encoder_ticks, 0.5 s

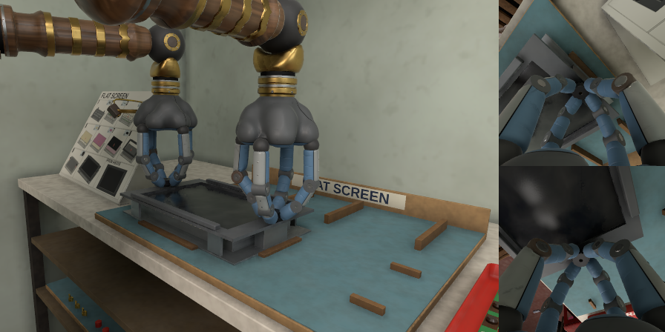R joints -9 2 -6 89 0 -91 82, 542 -121 855, 1 0 -100, 39 -92 0, 19, tips 0 -19 178, 18 -1 177, 4 19 177, -21 5 178. L joints -7 -2 0 94 0 -92 -75, 517 182 855, 0 0 -100, -12 99 0, 18, tips 0 19 178, 21 -6 178, -5 -19 177, -18 3 177. Torso joints 638. Camera 145 -500 1026, 66 73 -18, 75 -67 2
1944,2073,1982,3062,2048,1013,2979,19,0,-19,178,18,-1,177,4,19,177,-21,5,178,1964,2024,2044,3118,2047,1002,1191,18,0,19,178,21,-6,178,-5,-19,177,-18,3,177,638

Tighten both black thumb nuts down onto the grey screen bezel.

1942,2070,1986,3067,2052,1015,3134,4,1,-9,172,7,6,171,-7,8,171,-3,-9,169,1962,2021,2047,3122,2048,1000,1033,3,-1,7,171,2,9,168,9,-6,170,-8,-6,171,638
